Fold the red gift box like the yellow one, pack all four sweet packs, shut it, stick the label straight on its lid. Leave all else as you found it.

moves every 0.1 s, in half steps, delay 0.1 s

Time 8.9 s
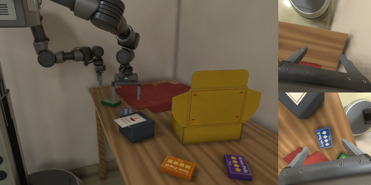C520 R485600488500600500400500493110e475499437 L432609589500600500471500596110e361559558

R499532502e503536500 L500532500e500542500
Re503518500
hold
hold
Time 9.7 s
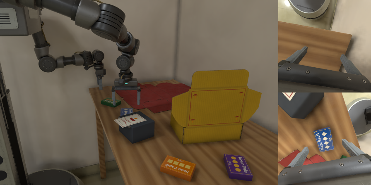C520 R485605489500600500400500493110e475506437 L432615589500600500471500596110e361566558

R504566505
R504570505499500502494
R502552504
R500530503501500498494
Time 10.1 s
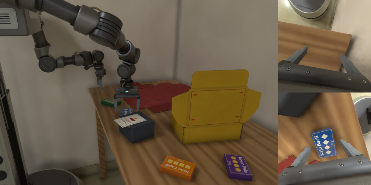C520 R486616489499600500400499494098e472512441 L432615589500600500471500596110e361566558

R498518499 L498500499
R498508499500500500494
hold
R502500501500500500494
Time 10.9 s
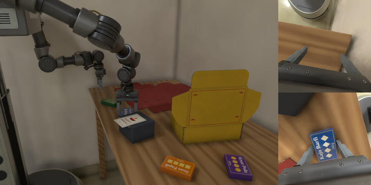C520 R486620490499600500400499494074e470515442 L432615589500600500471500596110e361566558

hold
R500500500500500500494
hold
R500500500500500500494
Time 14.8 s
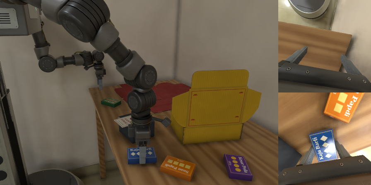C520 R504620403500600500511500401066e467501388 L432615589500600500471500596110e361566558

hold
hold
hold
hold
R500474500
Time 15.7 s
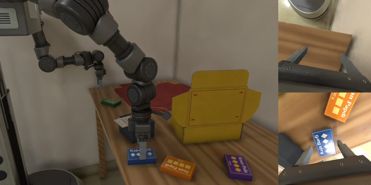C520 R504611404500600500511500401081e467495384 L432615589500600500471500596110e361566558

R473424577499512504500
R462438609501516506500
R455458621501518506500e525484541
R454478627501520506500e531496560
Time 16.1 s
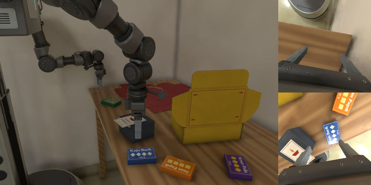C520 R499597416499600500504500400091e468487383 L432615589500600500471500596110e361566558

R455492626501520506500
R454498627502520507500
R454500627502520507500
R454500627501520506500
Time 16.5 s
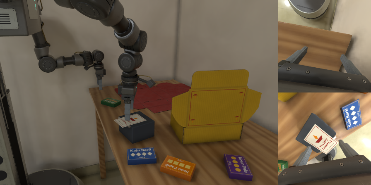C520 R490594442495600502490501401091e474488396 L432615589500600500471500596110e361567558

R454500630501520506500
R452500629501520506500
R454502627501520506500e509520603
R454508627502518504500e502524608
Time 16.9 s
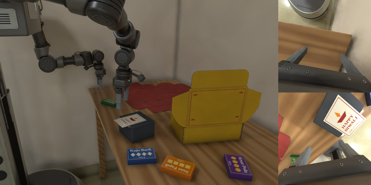C520 R481594467492600503476501403091e478493414 L432615589500600500471500596110e361567558

R455516628502518504500e494528610
R455522626502520504500e485536608
R455526626502520507500e478536611
R456528624501520506500
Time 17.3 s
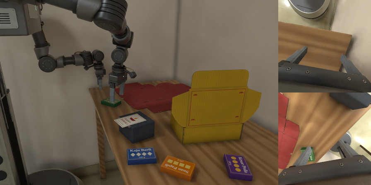C520 R471598496489599505461501408091e476501442 L432615589500600500471500596110e361566558

R456528624502518504500
R455528626502518504500
R457528615502518504500
R473516574
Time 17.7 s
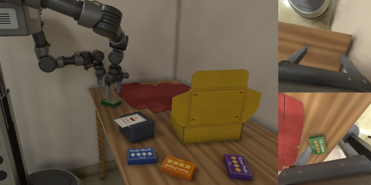C520 R463603518486599508451500413091e469506459 L432615589500600500471500596110e361567558

R489506529
hold
hold
hold
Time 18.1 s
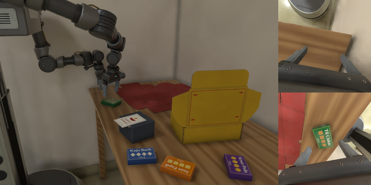C520 R459605528485599509447500415091e464509468 L431615589500600500471500596110e361566558

R499500502500502500500
R499506502
R502534501500500500500
R506564499500500500494
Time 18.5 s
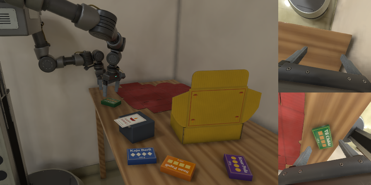C520 R459606528486599509446500416091e464509468 L432615589500600500471500596110e361566558

R503568500500500500500
R502552501
R499530502501500498494
R500518500
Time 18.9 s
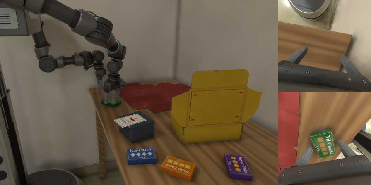C520 R460617528485598509446499416085e459516472 L432615589500600500471500596110e361566558

R501508498500500500500
hold
R500500500
R499500502500500500494
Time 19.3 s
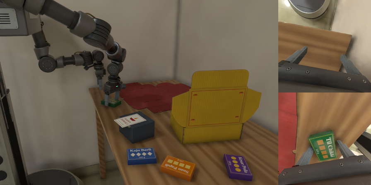C520 R460620528485599509446500416079e457517473 L432615589500600500471500596110e361566558

hold
R500500500500500500494
hold
R500500500500500500494
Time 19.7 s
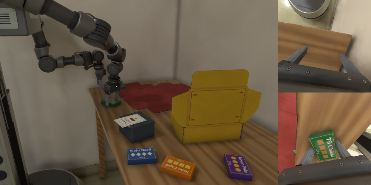C520 R460620528485599509446500416067e457517473 L432615589500600500471500596110e361566558

hold
R500498500
R500494500
R500482500500500500494
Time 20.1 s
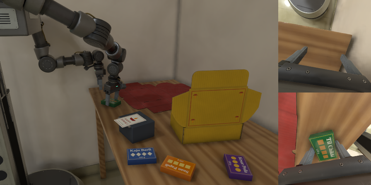C520 R460620528485599509446499416065e457517473 L432615589500600500471500596110e361566558

R500454500
R501430498
R501442498
hold
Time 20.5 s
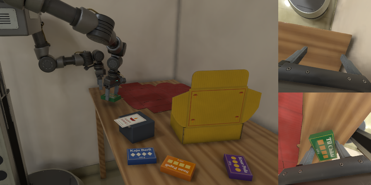C520 R460610528486599509446500416065e461513470 L432615589500600500471500596110e361566558

hold
R499500502
hold
hold
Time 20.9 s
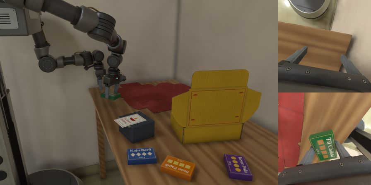C520 R460609528485599509446499416065e463511469 L432615589500600500471500596110e361566558

R517484450500492500500e532480454
R534472401500484500500
R549462370500480500500
R547464366502480501500
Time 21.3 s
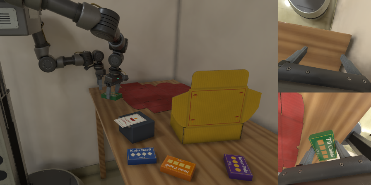C520 R464605516485599508452500412065e468508461 L431615589500600500471500596110e361566558

R546462370502480501500
R545464372500480500500
R543466375499480502500e523454395
R545472372499480502500
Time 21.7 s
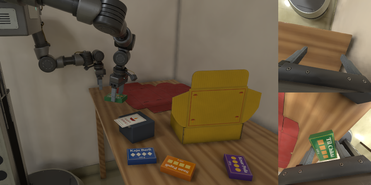C520 R473598490484599506465500406065e477501436 L432615589500600500471500596110e361566558

R546482370500480500500
R547490366498480499500
R544496369500482500500
R546498370500480500500
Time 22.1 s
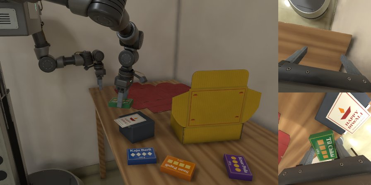C520 R482595464483599504479500402065e478493415 L432615589500600500471500596110e361567558

R546500370498480499500e487474426
R548498371498480499500e486474435
R547498368499480502500e484478441
R547498368500480500500e485482447
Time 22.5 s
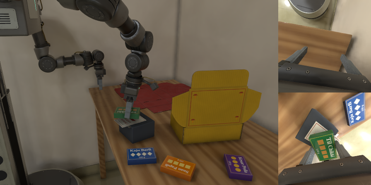C520 R492595438483599501492500400065e475489399 L432615589500600500471500596110e361566558

R546502367500480500500
R544508373498480499500
R538536394498484499500
R528568421498488499500
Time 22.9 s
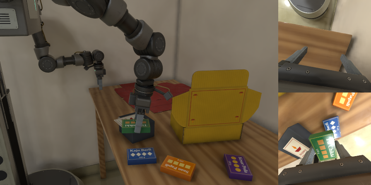C520 R501596411483598499506500400065e472486390 L432615589500600500471500596110e361567558

R515584459500492500500e494572528
R507578488
R500556503
R499534504500500497516
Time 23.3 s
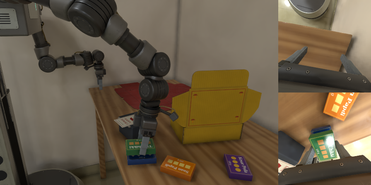C520 R504611403482598498510500401065e471498394 L432615589500600500471500596110e361566558

hold
R499504502
hold
R499500502
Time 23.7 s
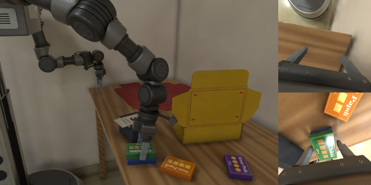C520 R503614404483599498510500401081e471502396 L432615589500600500471500596110e361566558

hold
hold
hold
R500470500 L522498501504500498460
R500440500 L544496500507502498460
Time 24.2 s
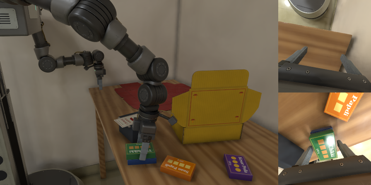C520 R503614404483599498510500401081e471502396 L432615589500600500471500596110e361566558

R503420500 L557494500508502496460
R498422509500502500460 L556494502508502496460
R498432550504510495460 L556496499508502496460
R496448599507520490460 L554496500508502496460
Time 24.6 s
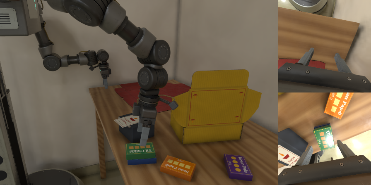C520 R503599405484599498509500400081e471491389 L443614589502600506472495596062e366565563

R497466629508524486500 L556496502508502496460
R498480640509526484460 L556494502508502496460
R497492642509528484460e516508539 L557496500508502496500
R497498639509528484460e519510551 L557496500508504496500
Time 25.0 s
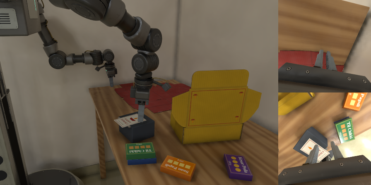C520 R503593431495600506493505400040e471488389 L454613589505599512473490596004e374563567

R497500639509528484500 L557496500508502496500
R497500639509528484500 L557496500508502496500
R497500639510526483500 L556496499508502496500
R498500638510526483500 L554498500507502498500
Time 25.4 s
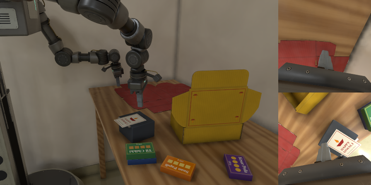C520 R503592458507599511474513404000e475491401 L466612589507598517474485595000e383559570

R498504638510528483500 L556502499508502496500
R498510638509528484500 L556504499508502496500
R497528632509526484500 L556508499508504496500
R497546625507524483500e487546615 L556508502508502496500
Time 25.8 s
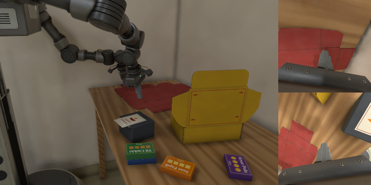C520 R502594486521597515459522412000e477498419 L477613589510597523475480595000e393554572

R497564619506524485500 L556510499508502496500
R497572615508522486500 L551508498507502498500
R498576610508522486500 L533506499504502498500
R500572602508520486500
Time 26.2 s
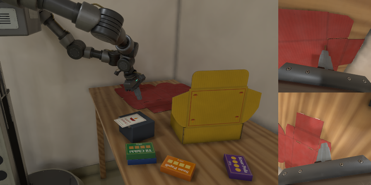C520 R502607510532593515448531421000e473509443 L487615589512595527476476594000e404547570

R499546566506514489500
R499516524
hold
hold
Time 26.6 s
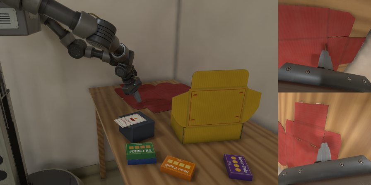C520 R502614522539591515443537426000e464518459 L488615589513595527476476594000e405546570

hold
hold
hold
hold
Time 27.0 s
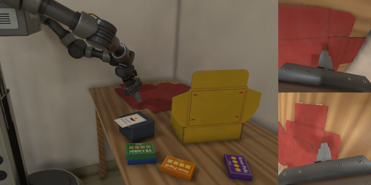C520 R502615521539591515443537426000e464518458 L488615589513595527476476594000e405546570

hold
L500500500
hold
L499500502
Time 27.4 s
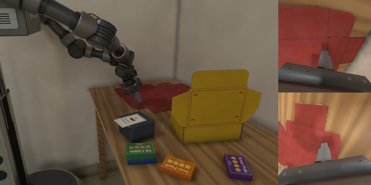C520 R502615521539591515444537426000e464518458 L488615589513595527476476594000e405546570

hold
R500508500 L498506499
R500520500 L498518499
R500528500 L500528500
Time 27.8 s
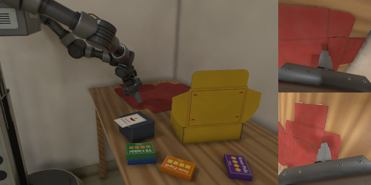C520 R502616521539591515444537426000e464518458 L488616589513595527476476594000e405546570

R500526500 L500528500
R496520495 L493520492
R491512481 L481510479
R485508467 L465510460
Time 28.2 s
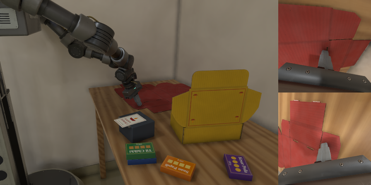C520 R502620521540591515444537426000e462521460 L487620588513595528476476594000e406545569

R481508451 L452510444497502500500
R478508442 L445512437
R478508439 L443512436
R477510441e515496449 L441512435498500503500
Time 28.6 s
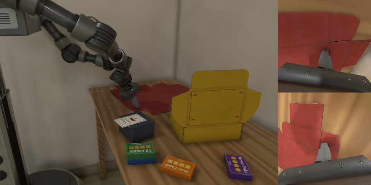C520 R498619513540590516444538426000e465521450 L479620578515595527476477594000e396553568

R478508442e514496451 L443512436496500505500
R478508442 L441512435
R478510442 L443512433
R478510442498500503500 L443512433496502502500
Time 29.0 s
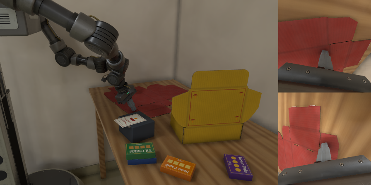C520 R494619502540590516444538426000e468520439 L469620566514595526477477595000e387558567

R477508443 L444512434
R476508445 L443512433
R478510446 L444512434498500503500
R480508450 L447512436
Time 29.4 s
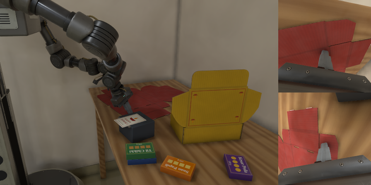C520 R490619493539591516444538426000e469520429 L459620554515596525477479595000e379561567

R482508457 L456512448
R488508469 L468512462498502503500
R493510482 L481510479
R497508490
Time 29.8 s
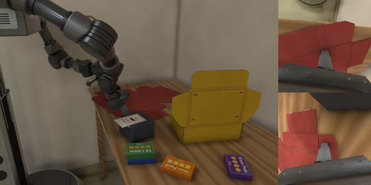C520 R487620486539591516443537426000e469519422 L452620545514596524478479595000e376562567

hold
hold
L497496498
L500484503499500502500
L530480530494500498500
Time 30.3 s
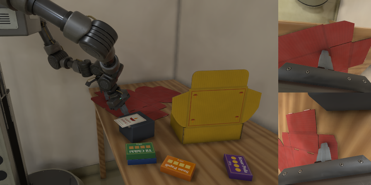C520 R487620486539591516443537426000e469519422 L451620545514596524478480595000e375562566

L563484556492500494500
L581494572490500493500
L579502571492500494500
L553512546494500495500
